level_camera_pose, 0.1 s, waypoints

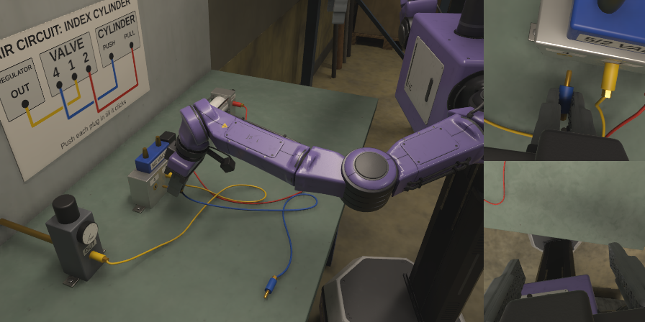R 236 299 1061, 0 100 0, 5 0 100, 94. L -152 610 747, -34 93 15, 39 0 92, 13. Base. Camera 1529, 0 58 81, 100 0 0
R559575515500600500505500600094 L462652437466593515539500592013 B500500500

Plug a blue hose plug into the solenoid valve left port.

L462653436466593515539500592000
